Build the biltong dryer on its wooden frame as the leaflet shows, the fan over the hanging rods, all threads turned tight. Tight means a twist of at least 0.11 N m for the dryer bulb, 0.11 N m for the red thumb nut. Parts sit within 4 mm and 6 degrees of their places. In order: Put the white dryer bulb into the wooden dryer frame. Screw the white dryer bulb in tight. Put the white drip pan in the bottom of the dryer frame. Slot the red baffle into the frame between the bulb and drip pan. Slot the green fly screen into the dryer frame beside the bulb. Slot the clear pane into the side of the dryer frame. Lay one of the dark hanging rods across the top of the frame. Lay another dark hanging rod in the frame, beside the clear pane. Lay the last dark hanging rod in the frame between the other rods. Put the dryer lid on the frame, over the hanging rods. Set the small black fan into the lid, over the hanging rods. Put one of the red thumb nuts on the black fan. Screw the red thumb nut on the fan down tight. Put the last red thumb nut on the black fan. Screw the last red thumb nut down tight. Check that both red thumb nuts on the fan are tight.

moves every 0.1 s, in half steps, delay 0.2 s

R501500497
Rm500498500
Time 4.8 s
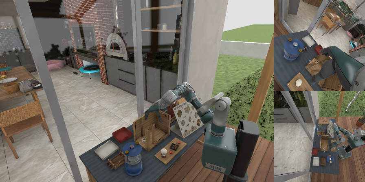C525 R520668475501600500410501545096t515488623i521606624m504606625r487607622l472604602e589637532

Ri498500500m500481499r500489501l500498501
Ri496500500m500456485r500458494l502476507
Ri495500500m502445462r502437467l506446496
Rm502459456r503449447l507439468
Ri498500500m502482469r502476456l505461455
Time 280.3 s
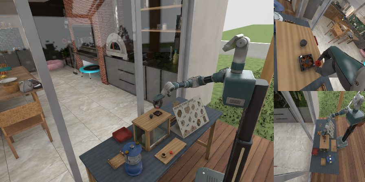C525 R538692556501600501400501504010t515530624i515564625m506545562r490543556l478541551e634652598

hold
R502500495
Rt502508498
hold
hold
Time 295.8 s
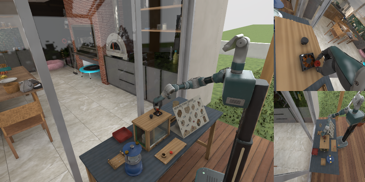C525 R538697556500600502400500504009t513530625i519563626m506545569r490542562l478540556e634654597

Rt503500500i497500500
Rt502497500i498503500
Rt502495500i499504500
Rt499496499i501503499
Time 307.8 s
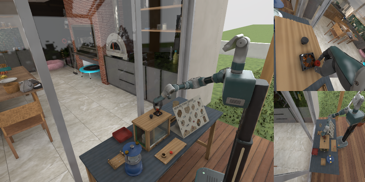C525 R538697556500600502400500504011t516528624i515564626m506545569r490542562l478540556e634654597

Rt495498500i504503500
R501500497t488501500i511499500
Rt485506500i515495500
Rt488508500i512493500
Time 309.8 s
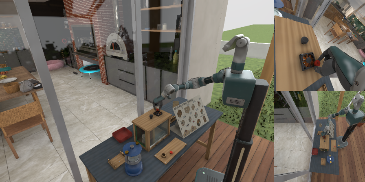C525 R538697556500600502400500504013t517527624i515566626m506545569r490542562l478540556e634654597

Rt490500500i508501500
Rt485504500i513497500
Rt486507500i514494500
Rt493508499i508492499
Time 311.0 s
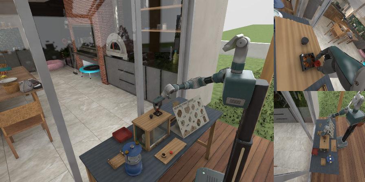C525 R538697555500600502400500504005t507533625i525561626m506545569r490542562l478540556e634654597

Rt510508497i494492497
Rt509509497i495491497
Rt508510497
hold
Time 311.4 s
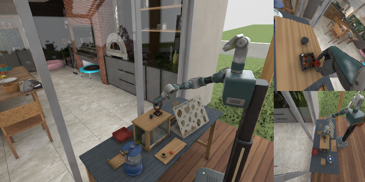C525 R538697556500600502400500504009t514530625i518563626m506545569r490542562l478540556e634654597

Rt502498500i498502500
Rt501495500i498505500
Rt499495500i499504500
Rt494498500i506502500
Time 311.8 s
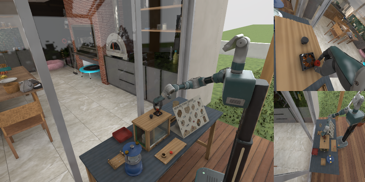C525 R538697556500600502400500504014t517527625i515566626m506545569r490542562l478540556e634654597

Rt487502500i512498500
Rt485506500i515494500
Rt489508499i510493499
Rt497509499i502492499
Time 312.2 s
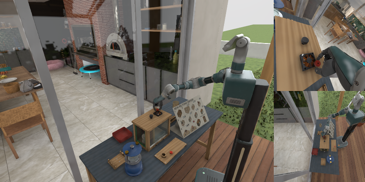C525 R538697555500600502400500504013t505528625i526565626m506545569r490542562l478540556e634654597

Rt505510499i496491498
Rt508510499i494490498
Rt508505500i495492498
Rt508505500i495493498
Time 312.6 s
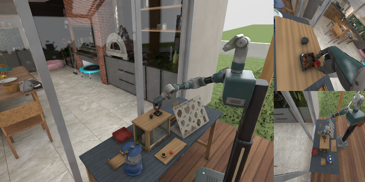C525 R538697555500600502400500504001t503536624i528559626m506545569r490542562l478540556e634654597

Rt509505499
Rt510505498i495493497
Rt511506498i494493497
Rt511507498i493493497
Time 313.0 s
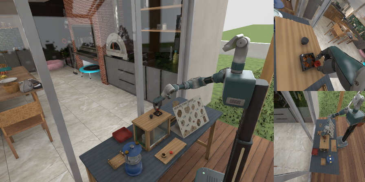C525 R538697556500600502400500504005t506533624i525561626m506545569r490542562l478540556e634654597

Rt511508497i494492496
Ri495491497
Rt508510497
Rt504499500i498501500
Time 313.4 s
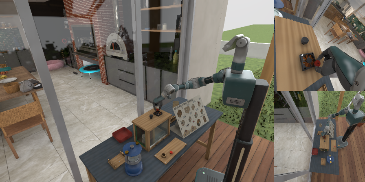C525 R538697556500600502400500504010t515530624i516563626m506545569r490542562l478540556e634654597

Rt502496500i499504500
Rt501496500i500505500
Rt496497500i503503500
Rt489501500i509500500
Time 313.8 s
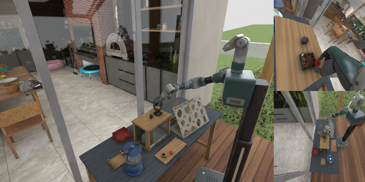C525 R538697555500600502400500504015t517526625i515567626m506545569r490542562l478540556e634654597

Rt485505500i514495500
Rt486507500i513493500
Rt494508499i506492499
Rt502509499i498491498
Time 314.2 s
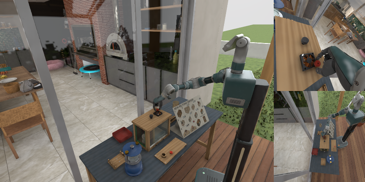C525 R538697555500600502400500504010t502529625i529564626m506545569r490542562l478540556e634654597

Rt508511499i494490498
Rt509507500
Ri495492498
Rt509505499i495493497
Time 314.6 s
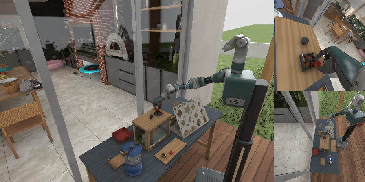C525 R538697556500600502400500504002t503535625i528559626m506545569r490542562l478540556e634654597

Rt509505498i494493496
Rt510505498i494492497
Rt511506498i494492497
Rt511507498i494491497
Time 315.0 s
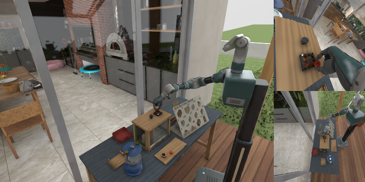C525 R538697556500600502400500504006t507532624i523562626m506545569r490542562l478540556e634654597

Rt510509497i495490496
Rt508510497i497490497
Rt504500500i498500500
Rt502497500i499503500
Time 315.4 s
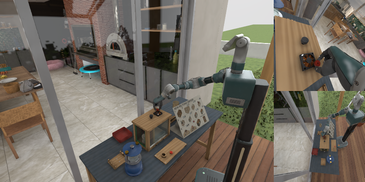C525 R538697556500600502400500504009t516530625i516564626m506545569r490542562l478540556e634654597

Rt501495500i499504500
Rt499496499i501503499
Rt492499500i507501500
Rt486503500i513497500
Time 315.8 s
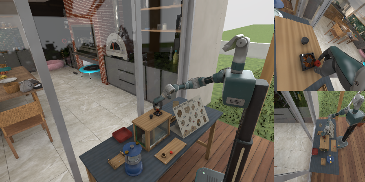C525 R538697555500600502400500504016t516526624i516567625m506545569r490542562l478540556e634654597

Rt485507500i514494500
Rt491508500i509493500
Rt499509499i501492499
Rt506510499i495490498
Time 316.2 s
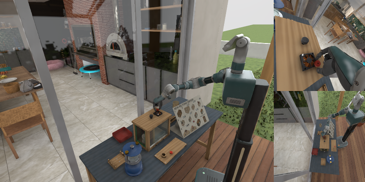C525 R538697555500600502400500504008t501531625i530562626m506545569r490542562l478540556e634654597

Rt508510499i494489497
Rt508505500i495492498
Ri495493498
Rt509505499i495494497
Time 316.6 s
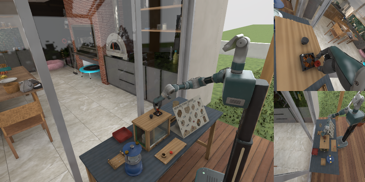C525 R538697555500600502400500504001t504536625i528559626m506545569r490542562l478540556e634654597

Rt509505498i494493497
Rt511506498i494493497
Rt511507497i494492497
Rt510508497i494492497
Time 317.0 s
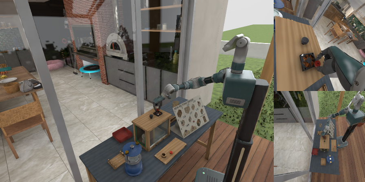C525 R538697556500600502400500504007t509532625i522562626m506545569r490542562l478540556e634654597

Rt509509497
hold
Rt503499500i498502500
Rt502496500i498505500
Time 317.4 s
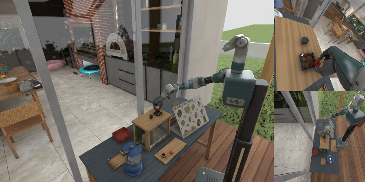C525 R538697556500600502400500504010t516530625i516563626m506545569r490542562l478540556e634654597

Rt501496500
Rt495498500i504503500
R501500497t488501500i511499500
Rt485505500i515495500
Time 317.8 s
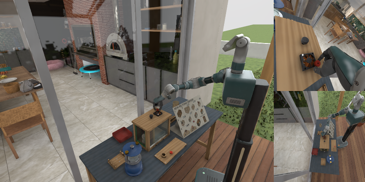C525 R538697555500600502400500504016t516526625i516568626m506545569r490542562l478540556e634654597

Rt488508499i511493499
Rt496508499i504492499
Rt503510499i497491498
Rt507510499i494489498
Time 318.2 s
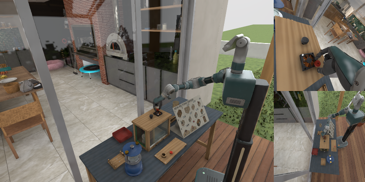C525 R538698555500600502400500504005t501533624i530561625m506545569r490542562l478540556e634654597

Rt508506500i495492498
Rt508505500
Rt509505499i496493497
Rt509506498i494493497
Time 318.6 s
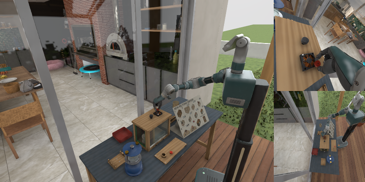C525 R538697555500600502400500504002t504535624i528559626m506545569r490542562l478540556e634654597

Rt510506498i493494497
Rt511507498i493493497
Rt511508498i494492497
Rt510509497i495491497
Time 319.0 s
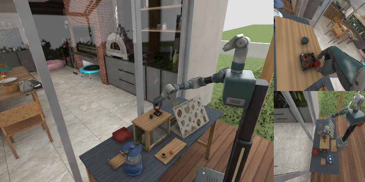C525 R538697556500600502400500504008t508531624i521563626m506545569r490542562l478540556e634654597

Rt509510497
Rt504499500i498500500
Rt502497500i499504500
Rt501496500i499505500
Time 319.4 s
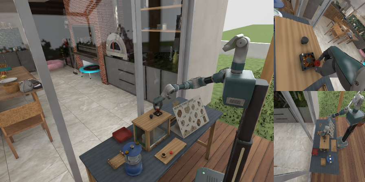C525 R538698556500600502400500504011t516529625i515564626m506545569r490542562l478540556e634654597

Rt498497500i502503500
Rt491499500i508500500
Rt486504500i514496500
Rt486507500i514493500
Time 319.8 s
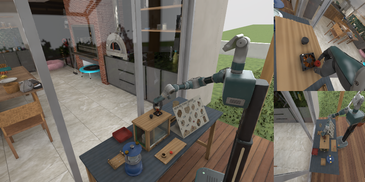C525 R538698555500600502400500504016t514526625i518568626m506545569r490542562l478540556e634654597

Rt492508499i507493499
Rt501509499i500491498
Rt507510499i495490498
Rt508510499i494490498
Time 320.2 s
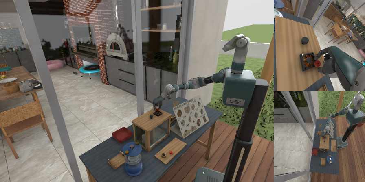C525 R538698555500600502400500504003t501534624i530560625m506545569r490542562l478540556e634654597

Rt508505500i495492498
Ri495493497
Rt509505499i494493497
Rt509506498i493493497
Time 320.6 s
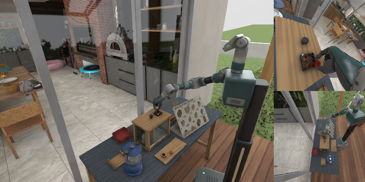C525 R538697555500600502400500504003t505534625i527560626m506545569r490542562l478540556e634654597

Rt510506497i493492497
Rt510508497i494492497
Rt509509497i495491497
Rt508510497
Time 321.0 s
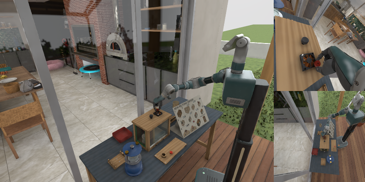C525 R538698556500600502400500504008t511531625i520563626m506545569r490542562l478540556e634654597

hold
Rt502498500i498502500
Rt502495500i499505500
Rt499495500
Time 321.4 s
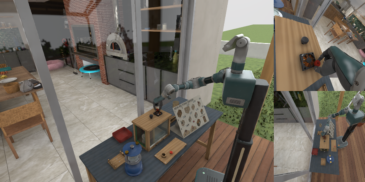C525 R538698556500600502400500504010t517530625i515564626m506545569r490542562l478540556e634654597

Rt494498500i506502500
Rt487502500i512498500
Rt484506500i514494500
Rt489508499i510493499
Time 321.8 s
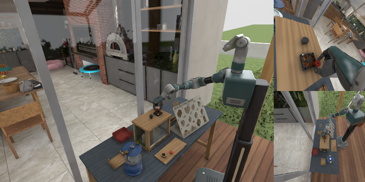C525 R538698555500600502400500504015t511526625i521567626m506545569r490542562l478540556e634654597

Rt497509499i503492499
Rt505510499i497491498
Rt508510499i494490498
Rt508506500i495492498
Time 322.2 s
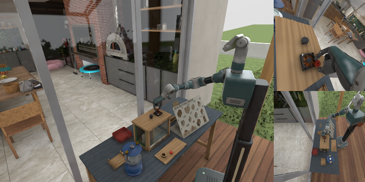C525 R538698555500600502400500504001t502536624i530559625m506545569r490542562l478540556e634654597

Rt508505500i495493498
Rt509505499i495494497
Rt510505498i494494497
Rt511506498i494493497
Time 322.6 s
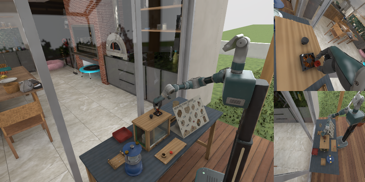C525 R538697555500600502400500504003t505534625i527560626m506545569r490542562l478540556e634654597

Rt511507498i494492497
Rt510508497i494492497
Rt509509497i495491497
Rt508510497
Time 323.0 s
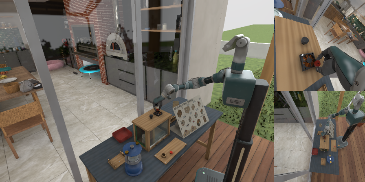C525 R538697556500600502400500504009t512530625i519563626m506545569r490542562l478540556e634654597

Rt504500500i498501500
Rt503497500i499504500
Rt501496500i499505500
Rt496497500i503503500
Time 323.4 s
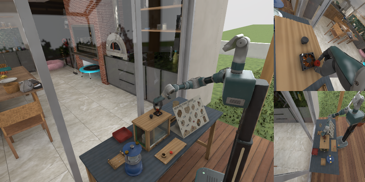C525 R538698556500600502400500504013t517527625i515566626m506545569r490542562l478540556e634654597

Rt489500500i509500500
Rt485505500i514495500
Rt486507500i513493500
Rt494508499i506492499
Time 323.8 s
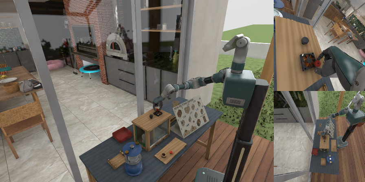C525 R538698555500600502400500504012t505528625i527565626m506545569r490542562l478540556e634654597

Rt502510499i498491498
Rt508511498i494490497
Rt509507500
Ri495492498
